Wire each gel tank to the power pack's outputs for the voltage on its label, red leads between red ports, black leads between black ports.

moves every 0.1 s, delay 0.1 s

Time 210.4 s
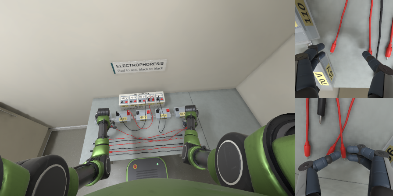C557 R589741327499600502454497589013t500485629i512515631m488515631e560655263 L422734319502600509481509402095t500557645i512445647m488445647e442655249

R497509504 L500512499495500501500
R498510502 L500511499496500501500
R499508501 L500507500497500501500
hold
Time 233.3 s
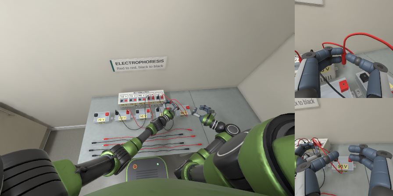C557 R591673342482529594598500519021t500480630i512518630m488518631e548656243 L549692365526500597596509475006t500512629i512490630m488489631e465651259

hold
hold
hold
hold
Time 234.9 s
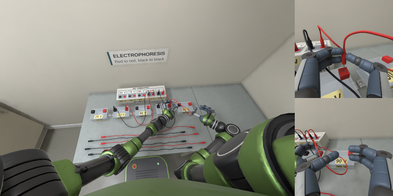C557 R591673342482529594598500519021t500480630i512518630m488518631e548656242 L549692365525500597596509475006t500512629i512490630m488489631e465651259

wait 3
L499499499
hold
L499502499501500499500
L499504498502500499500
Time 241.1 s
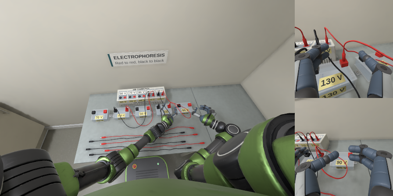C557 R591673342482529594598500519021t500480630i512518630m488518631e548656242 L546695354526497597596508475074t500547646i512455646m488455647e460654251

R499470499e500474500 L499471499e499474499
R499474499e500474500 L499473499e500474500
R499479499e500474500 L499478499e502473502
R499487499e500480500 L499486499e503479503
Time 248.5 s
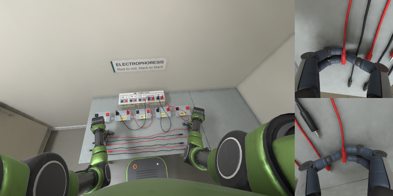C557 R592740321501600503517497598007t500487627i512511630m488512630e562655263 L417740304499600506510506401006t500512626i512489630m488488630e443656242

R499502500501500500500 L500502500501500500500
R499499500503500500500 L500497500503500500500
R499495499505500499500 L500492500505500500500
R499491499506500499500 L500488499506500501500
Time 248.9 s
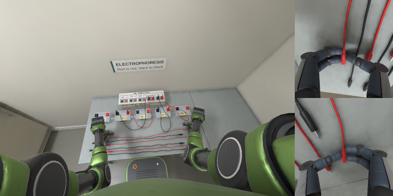C557 R591740321501600504517496598007t500488627i512511630m488512630e561655262 L417740304499600507510507401006t500512628i512489630m488488630e444656241

R500489498506500499500t500502499i500498499 L500485498506500501500t500497499
R500487498506500499500t500503499 L500485497506500501500t500496498i500503500
R500489498505500499500 L500488498505500500500
R500489499505500499500 Lm500503499
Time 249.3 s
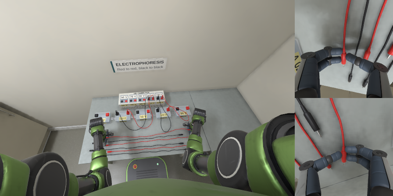C557 R591737320502599511517489598006t500488627i512511630m488512630e559656256 L417735303498599514510514401006t500512628i512489630m488488630e445656235

R500492499504500499500m500497499 Li500503499
hold
Ri500498500
hold
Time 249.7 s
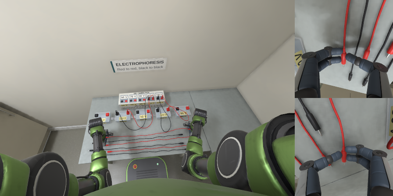C557 R591734320503599515517485597006t500488628i512511630m488512630e558656253 L417734304499599516510516402006t500512628i512489631m488488631e446656234

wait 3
R500500499
hold
R500500499
hold
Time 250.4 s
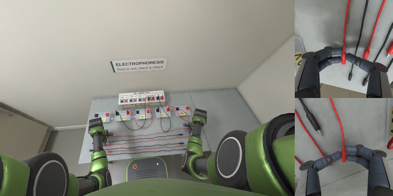C557 R591734320503599515517485597006t500488628i512511630m488511630e558656253 L417734304498599516510516402006t500512628i512489631m488488631e446656234

hold
R500496495501497500500 L501496496501500500500
R500493492502494501500 L502493493503500500500
R500489489503492501500 L502490489504500500500
R500488488503491500500 L502488487504500501500
R500484485503489500500 L503484485505500501500
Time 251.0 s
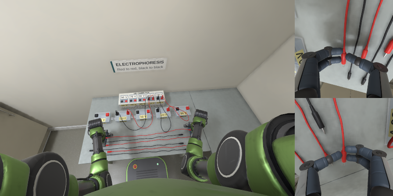C557 R591733318501599517512483598006t500488628i512511630m488511630e556656250 L418732302498598518510518402006t500512628i512489631m488488631e447656230

R500481483504487500500 L506480484506500500500t500495497
R500477483508489503500 L513475489510498496500
R500476487512494506500 L522472497513496492500
R501478496515501509500 L531472509515494488500
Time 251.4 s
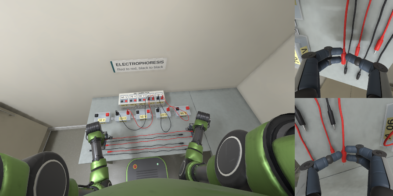C557 R591727314498598522499478598006t500488628i512511630m488511630e553656243 L420726298499597525510525404005t500511628i512489631m488488631e451655222

R502482505515506512500 L536474518515492485500
R502485513515509514500 L538477527515491483500
R502486519514511516500 L539479532514491482500
R502486523514511516500 L540480536513491482500
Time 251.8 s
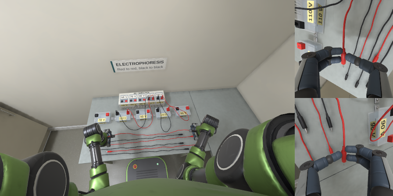C557 R591720315487591539506462592006t500488628i512511630m488511630e549656240 L431717303510590542523538411005t500511627i512489631m488488631e453654217

R502486524513512517500t500504498i500497499 L540480537513491481500
R502486525513511517500 L540480537513491481500
R502485525512511517500 L539480536514491481500
R501486525512511518500 L539480536514491481500
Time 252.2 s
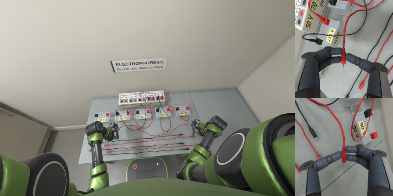C557 R592715323477581555527451583006t500488628i512511631m488511630e551656243 L445710316523580556541544420005t500511627i512489631m488488631e451654216

R502486525512511518500 L538480537514491481500
R501488525511511519500 L537480538514491481500
R502489526511510519500 L536480538514491481500
R502491526511510519500 L534481538513491481500
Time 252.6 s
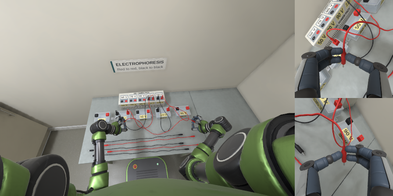C557 R592710332469566568547448571006t500488628i512511631m488512630e555656248 L458703329531564570559545433005t500511627i512489631m488488631e449654217

R502492527511510519500 L533481539513492481500
R501493527511510519500 L531483540513492481500
R501493527511511518500 L530484542513492481500
R500493527511511519500 L528487543512492482500
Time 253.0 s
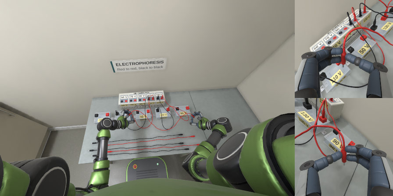C557 R593707342465550579566453558006t500488628i512511631m488512630e560656252 L470696342535545582574540446005t500511627i512489631m488488631e447655221

R500493527511511519500 L527488544511493482500
R500493527511511519500 L525490544511493483500
R501494527511511518500 L525490544510492483500
R500494527511511518500 L524492544510492483500
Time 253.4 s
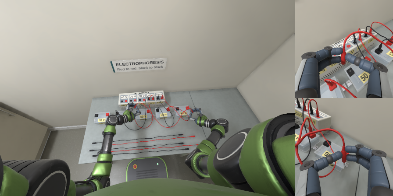C557 R593705352467531589582463543006t500488627i512511631m488512630e564655255 L479691358535526590586529458005t500511627i512489631m488488631e445656230

R500493527512511518500 L524493545510492484500
R499493527511510519500 L525498545510492484500
R499493526511510518500 L525502544509492486500
R500494523509509516500 L521506537506492489500
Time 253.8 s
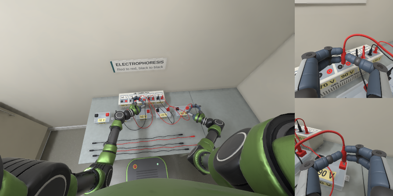C557 R593702362474513596593478528006t500488627i512511631m488512631e568655259 L488689373530509595594516469005t500511627i512489631m488488631e445656243

R500495518507508512500 L515506529504493493500
R500496510504505508500 L508504516502495496500
R499497503
L500500500
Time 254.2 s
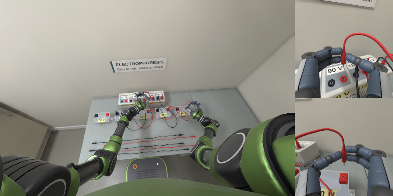C557 R593701368482500598598491518006t500488627i512511631m488512631e570653263 L494691384523500597597507477005t500511627i512489631m488488631e448654256

hold
hold
hold
hold
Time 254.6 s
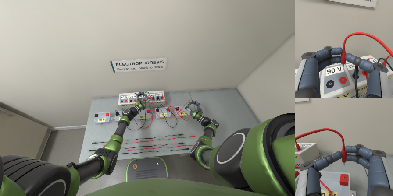C557 R594700369483500598598492517006t500488627i512511631m488512631e570653264 L494691385522500598597507478005t500511627i512489631m488488631e449654257

L499499499
R498498499 L499498499
hold
R498498499
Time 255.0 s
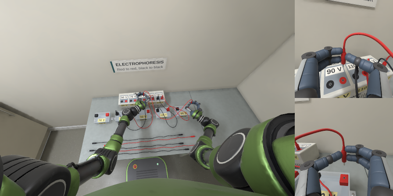C557 R593700369483500598598492517006t500488627i512511631m488512631e570653263 L494691385522500598597507478005t500511627i512489631m488488631e449654257

hold
L499499499
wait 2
R499501499 L499501498
R499508499e501509501 L499508498e500509501
R499517499e501518501 L499517499e500518501
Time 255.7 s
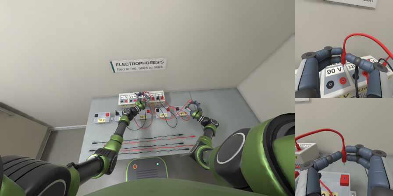C557 R593700369483500598598492517006t500488627i512511631m488512631e570653263 L494691385522500598597507478005t500511627i512489631m488488631e449654257

R500524499e500526501 L499524499e500525502
R500524499e500527500 L499525500t500498500i500504498m500505498e500527501
R500520499e500523500 L499520499e500523501
Re500514500 L499512499e500514501
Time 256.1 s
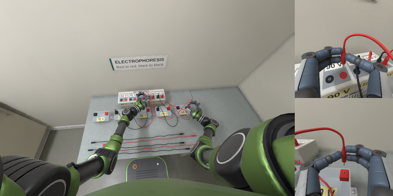C557 R593701369483500598598492517006t500488627i512511631m488512631e570653264 L494691385522500598597507478005t500511627i512489631m488488631e449654257

hold
hold
hold
Lt500496498
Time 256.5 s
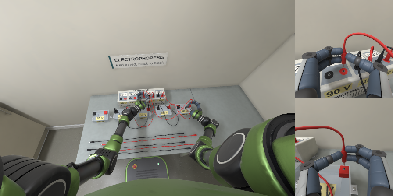C557 R593700369483500598598492517006t500488627i512511631m488512631e570653263 L494690385522500598597507478005t500512629i512490631m488489631e449654257

hold
hold
R499502499501500500500 L499502499502500499500
R499505499502500501500 L499505498503500499500
